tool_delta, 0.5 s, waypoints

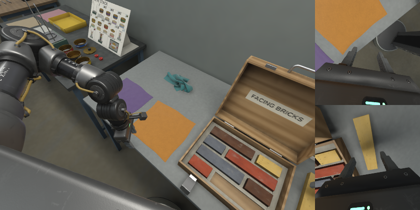R 612 616 82, 0 100 0, 73 0 -68, 73. L -108 590 284, 19 98 -2, -5 -1 -100, 60. Base. Head 17 52. Camera 709, 0 78 62, 100 0 0

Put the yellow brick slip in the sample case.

R504503548500500502497 L500500500 B500500500 E499500
